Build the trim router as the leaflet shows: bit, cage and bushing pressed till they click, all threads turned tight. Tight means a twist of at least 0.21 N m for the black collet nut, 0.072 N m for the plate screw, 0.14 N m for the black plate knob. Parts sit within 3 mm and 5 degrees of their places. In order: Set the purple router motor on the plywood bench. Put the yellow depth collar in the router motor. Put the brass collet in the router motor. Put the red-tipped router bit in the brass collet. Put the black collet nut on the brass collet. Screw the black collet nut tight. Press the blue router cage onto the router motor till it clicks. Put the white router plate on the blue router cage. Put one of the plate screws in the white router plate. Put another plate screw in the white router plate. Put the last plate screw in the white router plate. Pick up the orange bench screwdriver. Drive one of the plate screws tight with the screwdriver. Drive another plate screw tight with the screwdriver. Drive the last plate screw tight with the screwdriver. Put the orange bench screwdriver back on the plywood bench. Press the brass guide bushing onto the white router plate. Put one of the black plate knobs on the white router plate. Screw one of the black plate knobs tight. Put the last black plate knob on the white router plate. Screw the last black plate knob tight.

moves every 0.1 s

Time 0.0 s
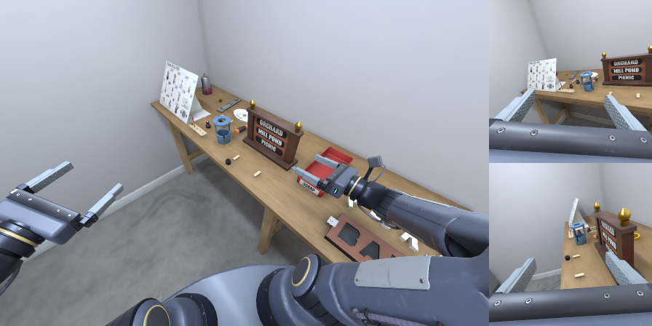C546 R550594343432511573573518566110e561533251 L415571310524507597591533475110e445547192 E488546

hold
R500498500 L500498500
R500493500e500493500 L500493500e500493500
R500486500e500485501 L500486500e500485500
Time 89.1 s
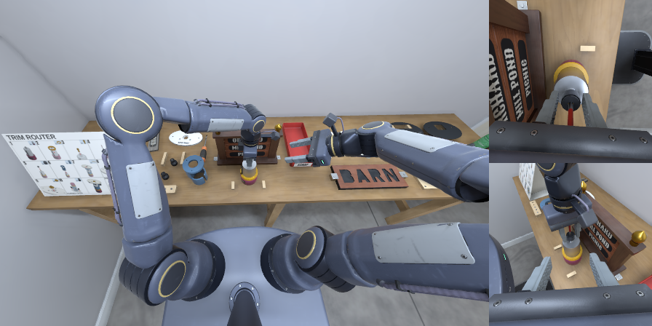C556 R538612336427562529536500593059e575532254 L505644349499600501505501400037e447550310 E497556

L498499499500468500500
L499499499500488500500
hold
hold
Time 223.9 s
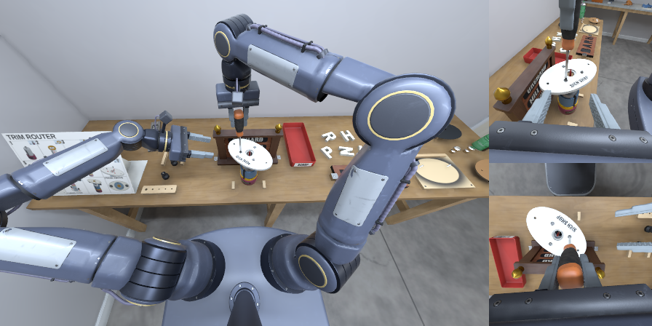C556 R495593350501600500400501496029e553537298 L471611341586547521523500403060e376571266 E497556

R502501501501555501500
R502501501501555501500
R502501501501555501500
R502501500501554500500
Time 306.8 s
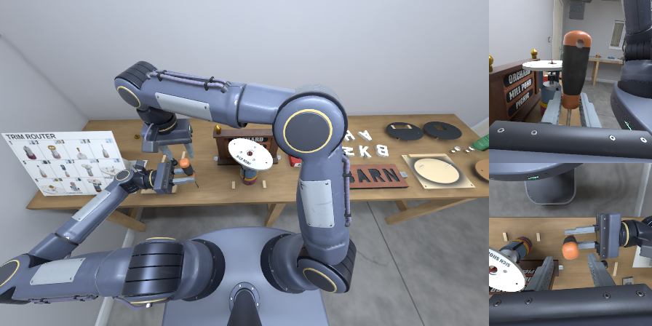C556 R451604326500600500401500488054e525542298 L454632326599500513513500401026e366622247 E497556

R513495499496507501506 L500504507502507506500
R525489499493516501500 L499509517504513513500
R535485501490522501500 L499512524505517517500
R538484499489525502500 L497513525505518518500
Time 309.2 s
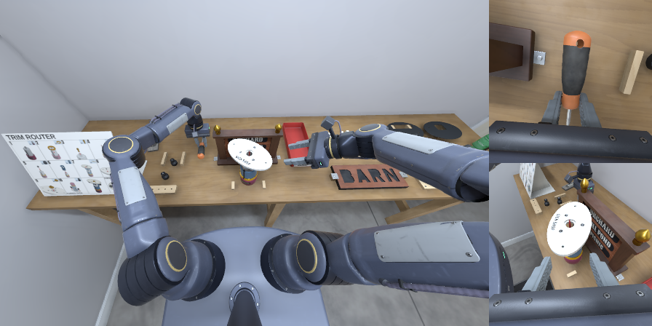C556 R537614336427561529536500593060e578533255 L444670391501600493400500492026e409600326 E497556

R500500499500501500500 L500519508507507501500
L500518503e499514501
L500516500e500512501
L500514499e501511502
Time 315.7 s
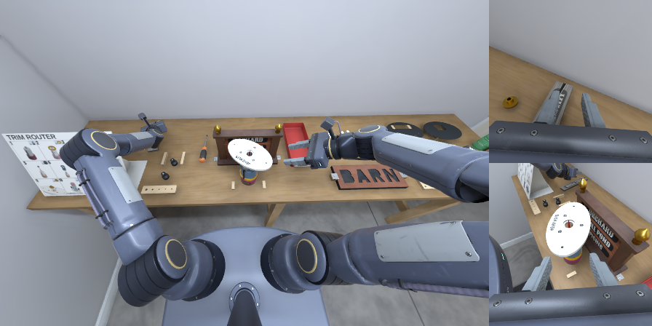C556 R537615336427562529537500593060e578533255 L372660422456540580587497550034e402584317 E497556

L447516486493471496500e519516518
L447517484493472496500e507526514
L453517484493474496500
L464513488494480496500
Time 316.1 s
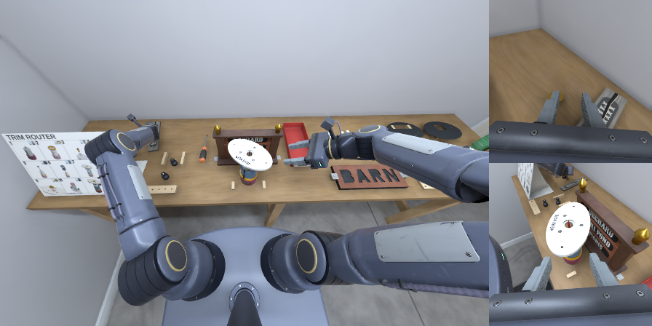C556 R537614336427562529537500593060e578533255 L350667416431549553560498580034e407592323 E497556

L477509492496487497500
L490504495498494499500
hold
hold
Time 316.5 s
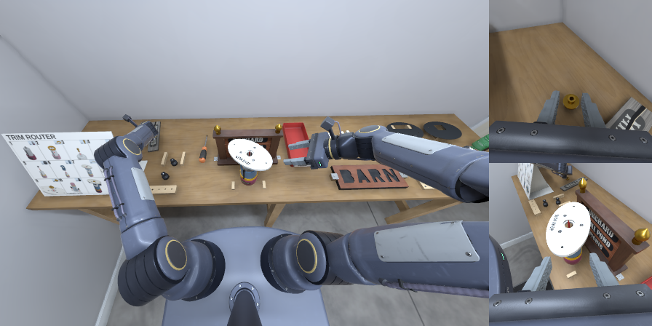C556 R537615336427562529537500593060e578533255 L343670414427553542550500587034e406599324 E497556

L501498500
hold
L499502501
L496509503
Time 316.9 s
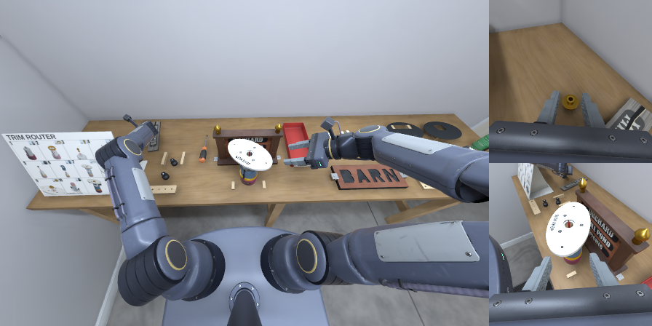C556 R537615336427562529537500593060e578533255 L343670414426553542550500587034e406600324 E497556

L493516505
L492518506
L493514505
L496507502501500500500
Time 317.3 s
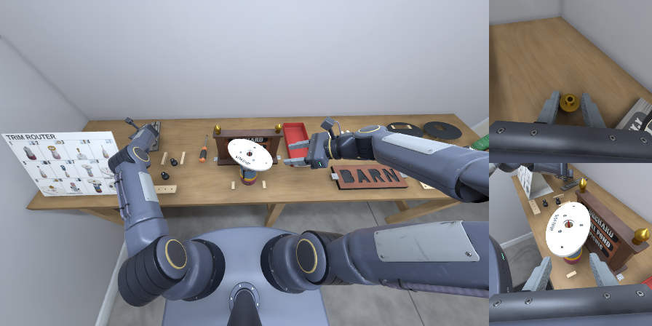C556 R537615336427562529537500593060e578533255 L340677417427553542550500587034e406611325 E497556

hold
hold
L501498498500500500466
hold
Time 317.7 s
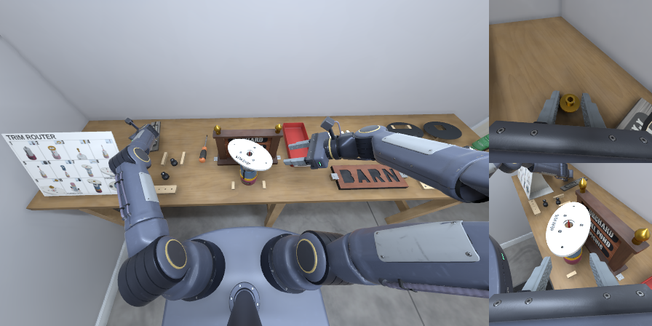C556 R537615336427562529537500593060e578533255 L340677417427553542550500587034e406612325 E497556

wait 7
L501499499
hold
L501498499
hold
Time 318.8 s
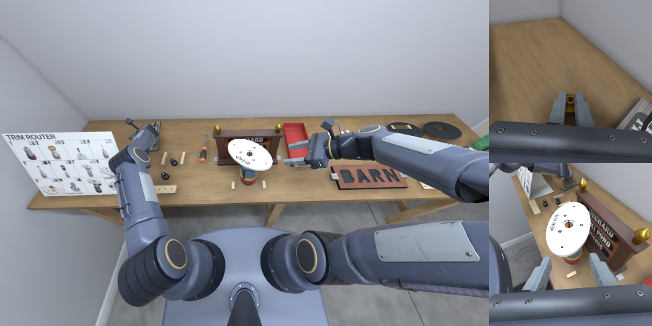C556 R537615336427562529537500593060e578533255 L340677417427553542550500587013e406612325 E497556

hold
L501499499
L501498499
L504490497
L509480495
L519476492
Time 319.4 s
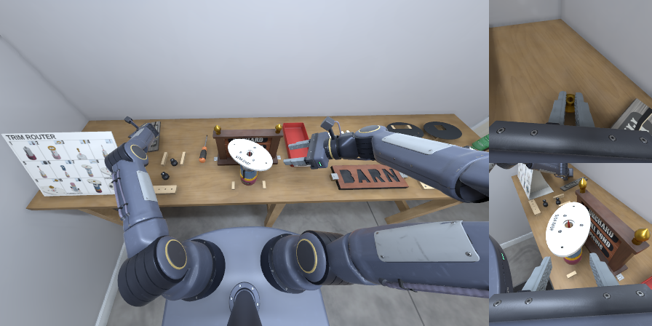C556 R537615336427562529537500593060e578533255 L342673416427553543550500587013e406606325 E497556

L529479488
L534480485
L535481484
L535482484
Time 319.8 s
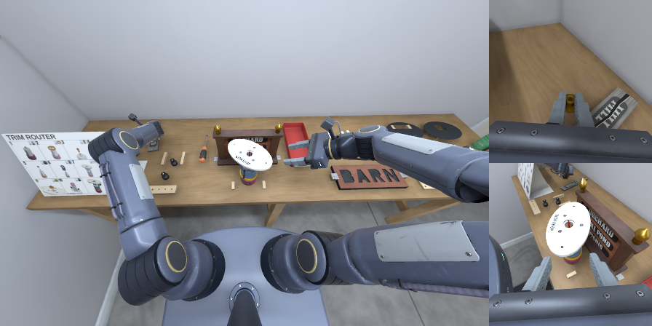C556 R537615336427562529537500593060e578533255 L355665411427553543550500586013e409588323 E497556

L535483485
L535482484500501500500
L535482484500503500500
L539481480500508500500
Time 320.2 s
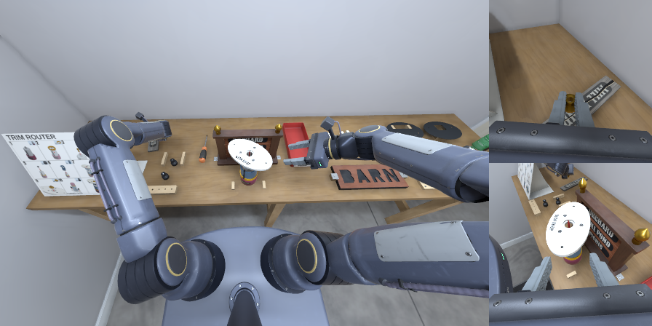C556 R537615336427562529537500593060e578533255 L369658405427553544552500585013e414575319 E497556

L542480477500512500500
L544479475500515500500
L545479474499516500500
L545480474499516500500
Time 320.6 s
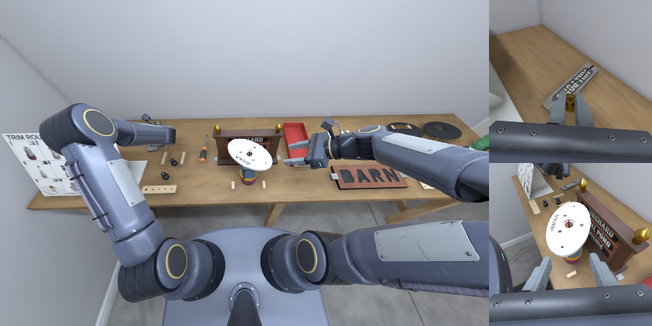C556 R537615336427562529537500593060e578533255 L387650395437553558568500573013e416560310 E497556

L546479475500517500500
L547479474500517500500
L546479474500517500500
L545479474500516500500
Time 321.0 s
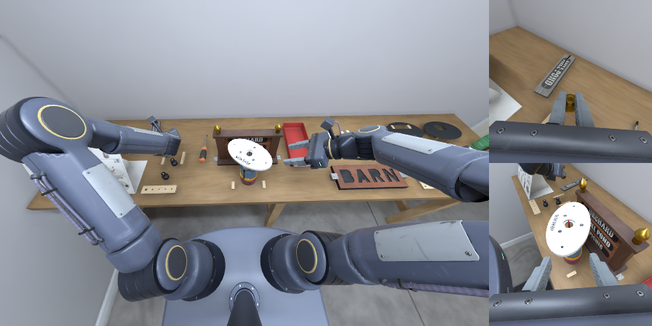C556 R537615336427562529537500593060e578533255 L406641384453552571583500555013e416548298 E497556

L546479474500516500500
L546479473500516500500
L546479474500517500500
L547480474500517500500
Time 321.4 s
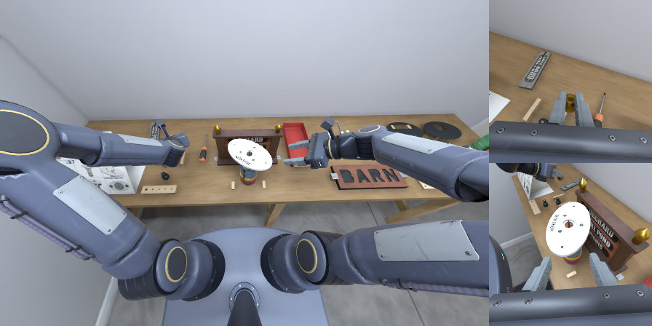C556 R537615336427562529537500593060e578533255 L426632373471552580594500534013e418540284 E497556

L548481475500517500500
L550481478500517500500
L552482479500517500500
L553484482499517500500
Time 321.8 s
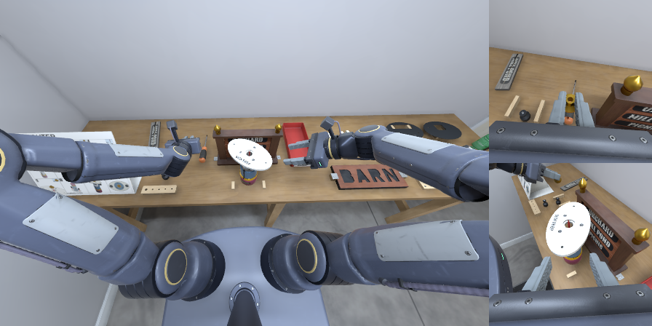C556 R537615337427562529537500593060e578533256 L446625364491552585599501510013e420535274 E497556

L554485483500517500500
L554486485500516499500
L555486486500516499500
L555486486500517500500
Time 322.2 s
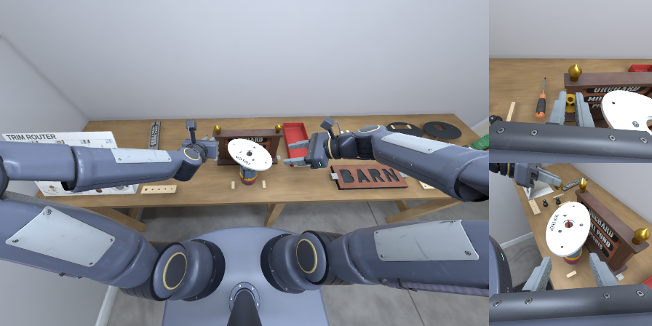C556 R537615337427562529537500593060e578533256 L469619358511553584599500487013e422534270 E497556

L555486485500517500500
L555486485500517500500
L555487485500516500500
L550493487500514500500
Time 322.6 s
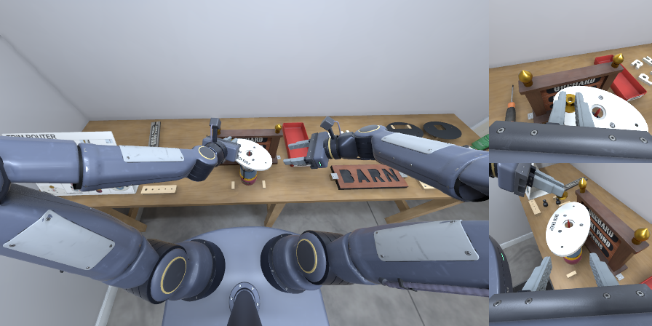C556 R537615337427562529537500593060e578533256 L492614352531553579593501464013e425533271 E497556

L544500490500512499500
L529511494500508499500
L513519498e510506523
L502515499
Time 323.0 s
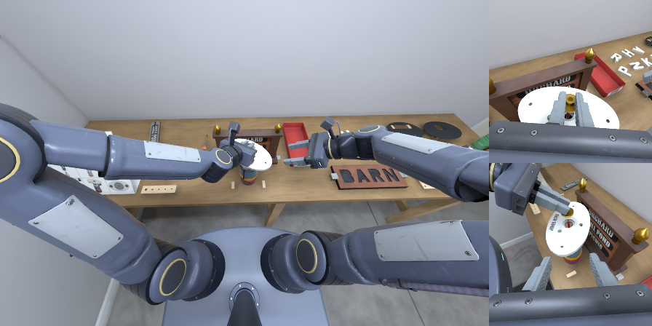C556 R537615337427562529537500593060e578533255 L505618350540553575588500453013e429534280 E497556

hold
hold
hold
L500500499
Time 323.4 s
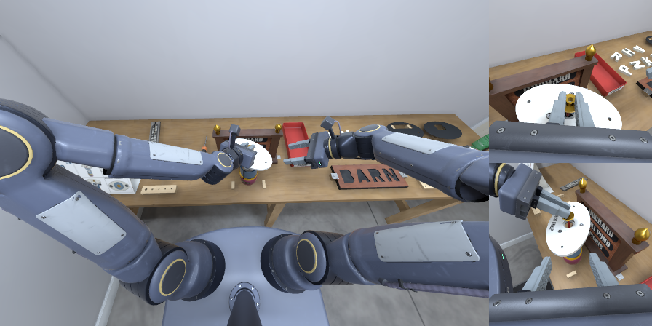C556 R537614337427561529537500593060e578533255 L505619350540553575588500453013e430535281 E497556

hold
L500502499
L499506499
L499511499
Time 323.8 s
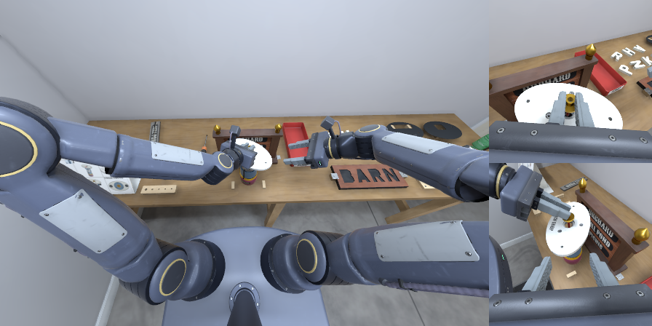C556 R537614337427561529537500593060e578533255 L505620350540553575588500453013e430535283 E497556

L499512499
L499511499
L499507498
L500504498
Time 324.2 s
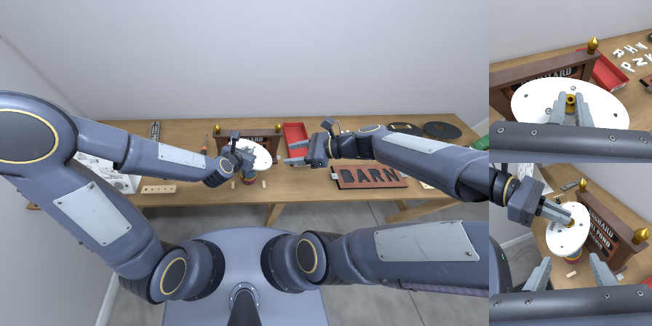C556 R537614337427562529537500593060e578533255 L505625350540553575588500453013e431537287 E497556

L500503499
L499502499
L499502499
hold
